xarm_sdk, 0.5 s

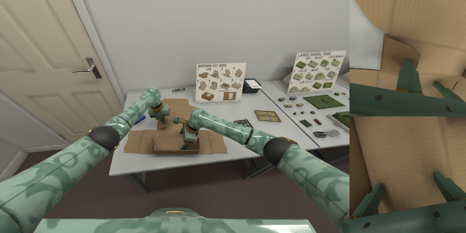R 468 -41 817, 0 32 -95, 100 -1 0, 96. L 583 67 841, 0 -22 -98, 0 -98 22, 0. Base. Head 0 49. Camera 132 0 1400, 66 0 -75, 0 -100 0
right.set_servo_cartesian([467.5, -40.6, 817.1, -180.0, -18.4, 89.6])
right.set_gripper_position(739)
left.set_servo_cartesian([582.7, 66.7, 841.3, 167.2, -0.2, -0.1])
left.set_gripper_position(0)
base.move(0.0, 0.0, 0.0)
head.move(0.1, 48.7)

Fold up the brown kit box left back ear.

right.set_servo_cartesian([465.9, -40.5, 804.7, -179.4, -18.2, 89.5])
right.set_gripper_position(741)
left.set_servo_cartesian([584.6, 78.0, 860.9, 169.9, -0.2, -0.1])
left.set_gripper_position(108)
